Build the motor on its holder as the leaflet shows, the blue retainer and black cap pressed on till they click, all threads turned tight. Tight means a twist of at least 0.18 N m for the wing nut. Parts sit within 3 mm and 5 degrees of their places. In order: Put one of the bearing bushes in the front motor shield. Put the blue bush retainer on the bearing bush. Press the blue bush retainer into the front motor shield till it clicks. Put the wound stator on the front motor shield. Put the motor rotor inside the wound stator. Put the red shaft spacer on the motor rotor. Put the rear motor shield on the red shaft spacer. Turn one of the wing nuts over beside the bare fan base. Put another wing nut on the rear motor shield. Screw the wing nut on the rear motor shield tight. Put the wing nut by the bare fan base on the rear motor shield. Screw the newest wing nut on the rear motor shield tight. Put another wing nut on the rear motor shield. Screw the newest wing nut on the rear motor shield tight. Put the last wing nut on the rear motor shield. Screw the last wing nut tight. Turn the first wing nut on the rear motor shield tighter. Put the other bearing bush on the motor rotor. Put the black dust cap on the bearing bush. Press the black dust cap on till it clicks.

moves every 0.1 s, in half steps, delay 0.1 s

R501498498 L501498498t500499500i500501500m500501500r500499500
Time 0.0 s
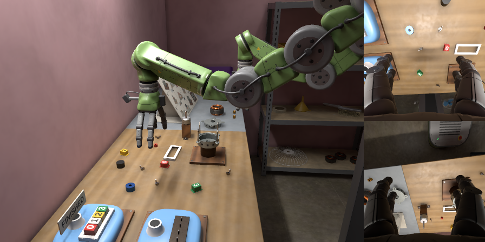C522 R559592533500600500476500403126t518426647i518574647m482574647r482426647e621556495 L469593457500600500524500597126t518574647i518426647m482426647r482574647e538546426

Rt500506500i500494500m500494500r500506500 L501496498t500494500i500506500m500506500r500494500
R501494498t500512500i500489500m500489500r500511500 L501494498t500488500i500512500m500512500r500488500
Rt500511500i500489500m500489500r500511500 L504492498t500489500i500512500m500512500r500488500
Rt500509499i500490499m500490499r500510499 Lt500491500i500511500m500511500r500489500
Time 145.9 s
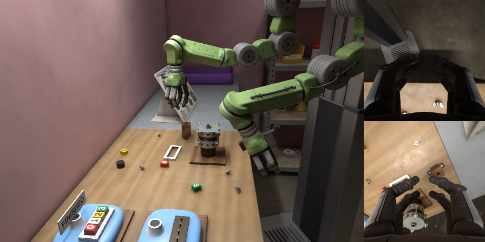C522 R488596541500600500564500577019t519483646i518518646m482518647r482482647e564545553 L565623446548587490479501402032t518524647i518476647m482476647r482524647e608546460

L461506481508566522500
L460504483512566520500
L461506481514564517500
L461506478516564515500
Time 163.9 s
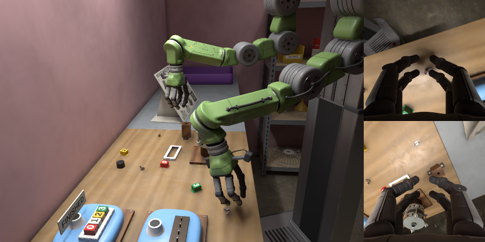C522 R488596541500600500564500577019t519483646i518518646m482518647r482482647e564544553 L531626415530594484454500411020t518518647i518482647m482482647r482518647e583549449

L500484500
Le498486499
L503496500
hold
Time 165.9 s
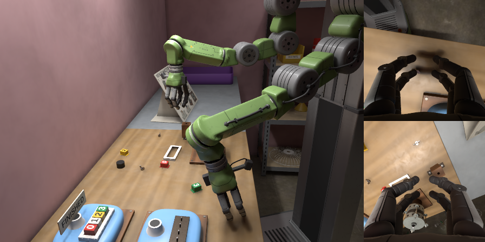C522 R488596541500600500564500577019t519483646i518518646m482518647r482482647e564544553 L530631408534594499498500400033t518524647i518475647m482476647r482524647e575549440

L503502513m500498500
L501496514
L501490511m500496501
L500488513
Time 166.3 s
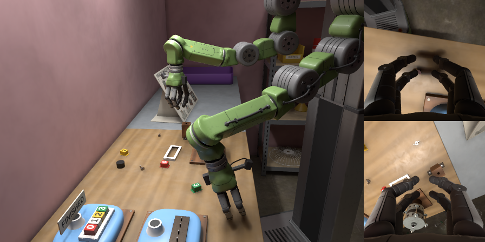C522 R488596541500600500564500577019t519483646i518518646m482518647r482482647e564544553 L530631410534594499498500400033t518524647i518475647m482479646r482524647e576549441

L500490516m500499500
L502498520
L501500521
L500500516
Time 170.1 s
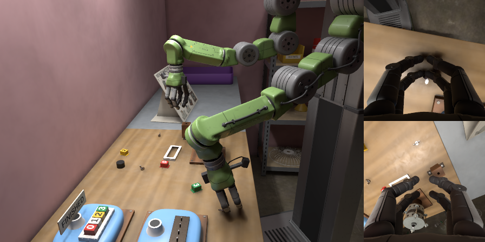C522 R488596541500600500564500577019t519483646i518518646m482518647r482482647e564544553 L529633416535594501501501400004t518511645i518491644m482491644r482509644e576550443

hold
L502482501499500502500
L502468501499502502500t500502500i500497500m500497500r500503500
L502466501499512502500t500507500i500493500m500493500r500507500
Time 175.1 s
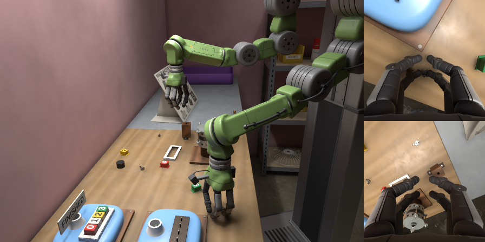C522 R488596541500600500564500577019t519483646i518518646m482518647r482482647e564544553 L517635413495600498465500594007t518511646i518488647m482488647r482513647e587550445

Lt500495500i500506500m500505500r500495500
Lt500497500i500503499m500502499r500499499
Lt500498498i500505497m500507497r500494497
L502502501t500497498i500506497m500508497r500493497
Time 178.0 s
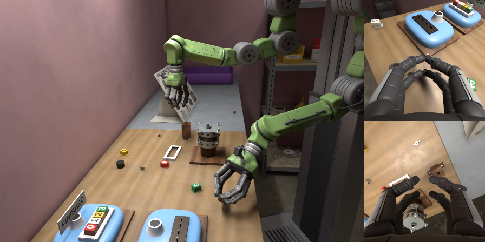C522 R488596541500600500564500577019t519483646i518518646m482518647r482482647e564544553 L522625415438558447431491572000t518507646i518494646m482490647r482510646e632565464

L508506506486484530500
L508506506487484528500
L509510505487486525500
L507512504488490521500
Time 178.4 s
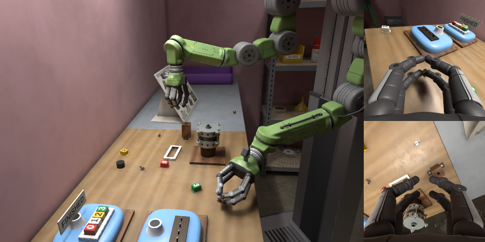C522 R488596541500600500564500577019t519483646i518518646m482518647r482482647e564544553 L523626416435539435426483565000t518507646i518494646m482490647r482510646e634570463

L505512504490492518500
L503508503493494515500
L503506503495496509500
L503502500499496504500
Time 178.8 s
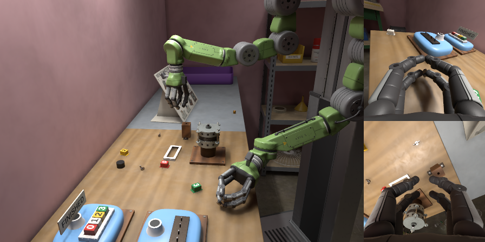C522 R488596541500600500564500577019t519483646i518518646m482518647r482482647e564544553 L523628417434525429425478562000t518507646i518494646m482490647r482510646e631573462

hold
hold
L502500501
hold
L502504501498500499500
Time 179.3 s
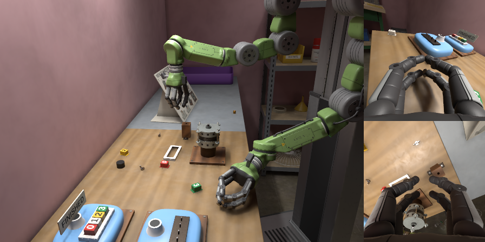C522 R488596541500600500564500577019t519483646i518518646m482518647r482482647e564544553 L524629417435524428424477561000t518507646i518494646m482490647r482510646e630574462

L502508501497500497500
L500510500497500497500
L501508498
L503506500
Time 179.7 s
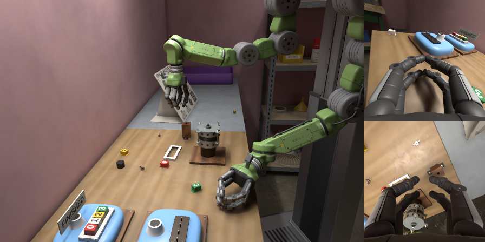C522 R488596541500600500564500577019t519483646i518518646m482518647r482482647e564544553 L523630417435523427424479561000t518507646i518494646m482490647r482510646e629574462

hold
hold
hold
L507500495
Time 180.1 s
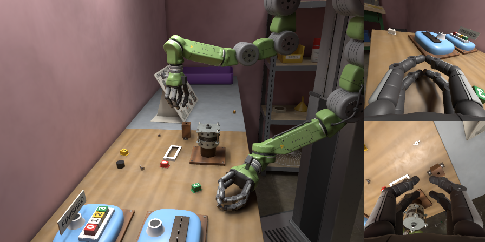C522 R488596541500600500564500577019t519483646i518518646m482518647r482482647e564544553 L524631417435523427424479561000t518507646i518494646m482490647r482510646e629574462

L514500493
L516500493t500503500i500497499m500500499r500500499
L516500493t500511501i500488501m500492500r500508500
L516498490t500516501i500482501m500486500r500514500
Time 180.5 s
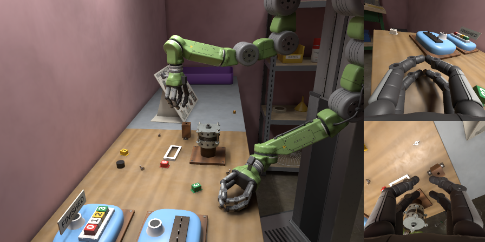C522 R488596541500600500564500577019t519483646i518518646m482518647r482482647e564544553 L525631416436523427424479561000t518507646i518494646m482490647r482510647e630574462

L516498490t500514501i500484501m500486500r500514500
L515498491m500491500r500510500
L516496493r500504500
L516494493
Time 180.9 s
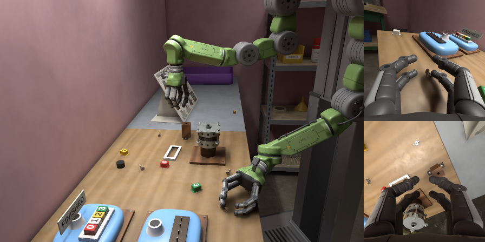C522 R488596541500600500564500577019t519483646i518518646m482518647r482482647e564544553 L528631414435524427424479561032t518524647i518476647m482476646r482524646e633574462

L516490493
L514486493
L511482493
L509478495
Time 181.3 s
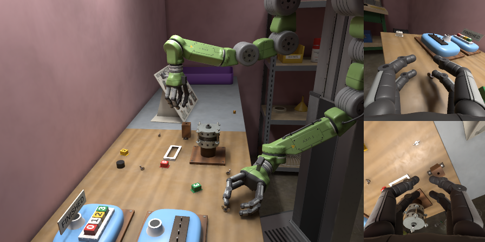C522 R488596541500600500564500577019t519483646i518518646m482518647r482482647e564544553 L531629412435524427424479561034t518525647i518475647m482475646r482525646e637573463

L508474496
L507474498
L504476498
L504478498
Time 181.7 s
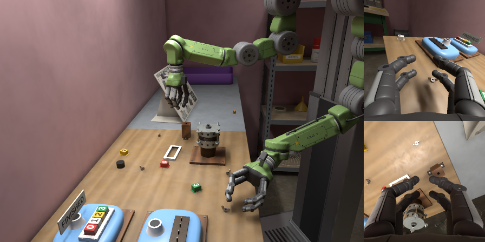C522 R488596541500600500564500577019t519483646i518518646m482518647r482482647e564544553 L533625412435524427424479561034t518525647i518475647m482475646r482525646e640572463

L503480500
hold
hold
L503500500
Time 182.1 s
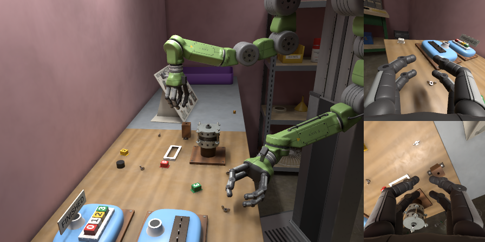C522 R488596541500600500564500577019t519483646i518518646m482518647r482482647e564544553 L533621411435523427424479561034t518525647i518475647m482475646r482525646e641571464

hold
R502500501500502500500 L503498500
R495506503500510500500 L499496502510494500500
R486516507498518499500 L496494502520486501500
R476528514497530497500 L492492504531478500500
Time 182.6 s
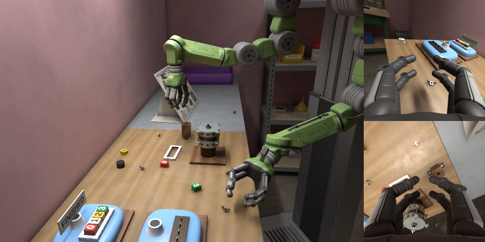C522 R488596541500600500565500576019t519483646i518518646m482518647r482482647e563544553 L533621411436524427423479561034t518525647i518475647m482475646r482525646e641571464

R468538517497542497500 L491492505538472498500t500497500i500503500m500502500r500498500
R462544521497550497500 L488492508545468498500t500494500i500505500m500505500r500496500
R459546521496554499500 L488492508548464498500i500505500r500496500
R459546521496554499500 L488492505550464499500t500496500i500505500m500505500r500496500
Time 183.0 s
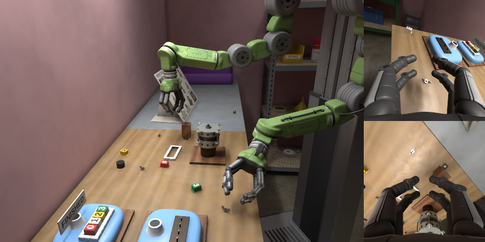C522 R482603544502600498581500558019t519483646i518518646m482518647r482482647e556546554 L532620412448541425415467540031t518523647i518476647m482476646r482525646e636569462

R459546521496554499500 L488492505551464498500r500496500
R459546521496556502500 L489494504551464498500t500496499i500505499m500504499r500496499
R461546522496556502500 L489496504550464499500t500499500i500501500m500501500r500499500
R464544519496550502500 L490500502548464498500r500499500
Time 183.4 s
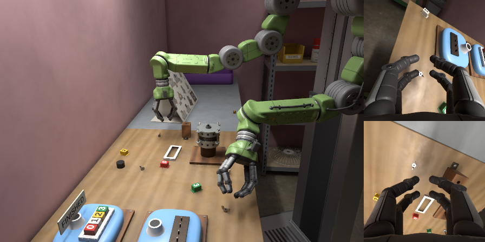C522 R472614549502600493598499518019t519483646i518518646m482518647r482482647e548548556 L529620414469570436409459499020t518518647i518482646m482482646r482519646e625567462

R468538517496544502500 L489500501549464497500t500502500
R477530512497534503500 L489500501551464498500t500501500
R485518509497524503500 L492502501550464499500
R495508503 L492506501550464499500
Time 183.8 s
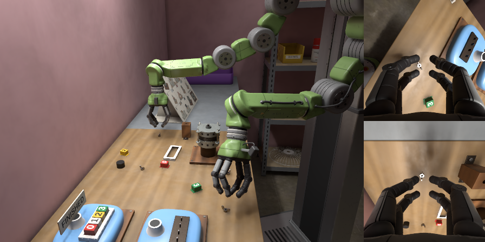C522 R465622552500600490599499488019t519483646i518518646m482518647r482482647e542547558 L527621415483588455412466466020t518518647i518482647m482482646r482518646e612565459

R500500500499504502500 L493506499548466498500
L493506499545468498500
L493508499540470499500
L494506501534476499500
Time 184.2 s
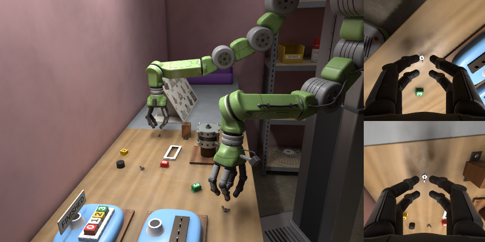C522 R464624553498599489598500480019t519483646i518518646m482518647r482482647e541548559 L525622416491599489427486433020t518518647i518482647m482482646r482518646e602562453

L497504500526482500500
hold
L502500501504498501500
L502498501500500500500
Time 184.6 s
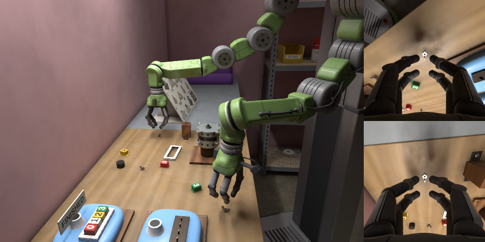C522 R463624552498599489598500480019t519483646i518518646m482518647r482482647e541548559 L523624417492599506436500423020t518518647i518482647m482482646r482518646e597561449

hold
hold
R503512497500502500500
R501526493503506500500
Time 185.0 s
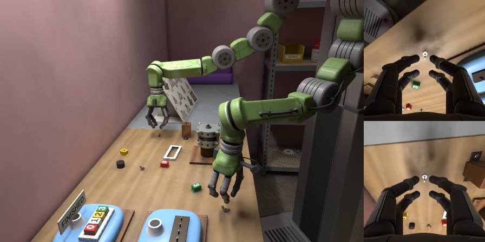C522 R464624553498599489598500480019t519483646i518518646m482518647r482482647e541548559 L523624417492599506436500423020t518518647i518482647m482482646r482518646e597561448

R502536491
R502538494500504500500
R504536498
R503528500 L503498500
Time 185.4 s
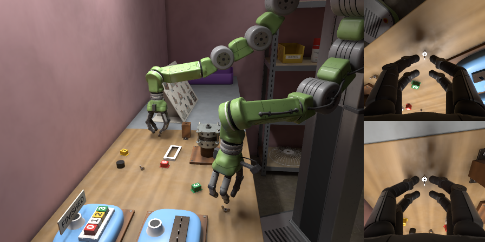C522 R463629551498600491597500478019t519483646i518518646m482518647r482482647e539548558 L523624417492599506436500423020t518518647i518482647m482482646r482518646e597561448

R503516500
hold
hold
hold
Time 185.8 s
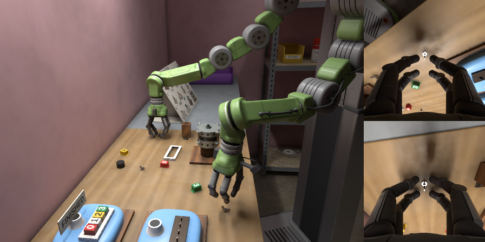C522 R463635551498600490597499477019t519483646i518518646m482518647r482482647e538547558 L523624417492599506436500423020t518518647i518482647m482482646r482518646e597561448

Rt500504500i500495500m500495500r500505500
R503498500500500503500
Rt500504500i500495500m500495500r500505500
Rt500504500i500495500m500495500r500505500
Rt500504500i500495500m500495500r500505500
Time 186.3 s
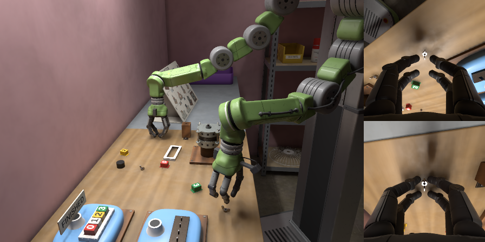C522 R463635551497599490597500477011t519486646i518513647m482514647r482486647e539548558 L523624417492599506436500423020t518518647i518482647m482482646r482518646e597561448

Rt500504500i500495500m500495500r500505500
Rt500504500i500495500m500495500r500505500
Rt500504500i500495500m500495500r500505500
Rt500502500i500499500m500496500r500504500
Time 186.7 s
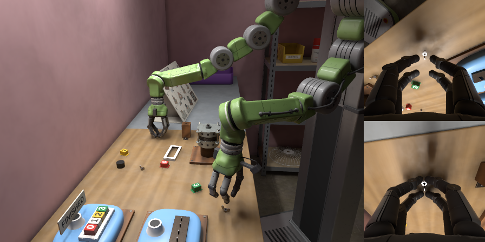C522 R463635551497599490597501477001t519491646i518508647m482508647r482492647e539548558 L523624417492599506436500423020t518518647i518482647m482482646r482518646e597561448

Rt500517491i500475485m500476485r500525485
Rt500532477i500455462m500456463r500544462
Rt499541464i500447441m500449441r500552441
R503494500i500448443m500450443r500551443
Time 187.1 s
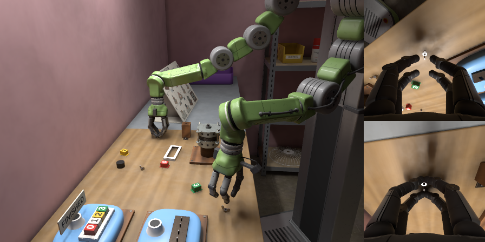C522 R463635551497599490597501477000t519494646i518506646m482505646r482495646e539548558 L524624417492599506436500423020t518518647i518482647m482482646r482518646e597561448

R507480498500494500500m500449444
R511466493500484500500t500538468i500447443m500450445
R524462483500466497500i500447442
R534466474500448497500
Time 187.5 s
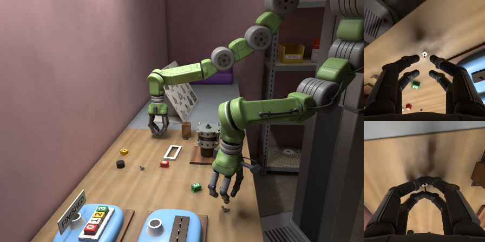C522 R464631550498599490598501482000t518496644i518507646m482504645r482496645e541549557 L523624417492599506436500423020t518518647i518482647m482482646r482518646e597561448

R539468468500436497500
R542468467500432497500
R541468466500432497500
R544468466501432498500
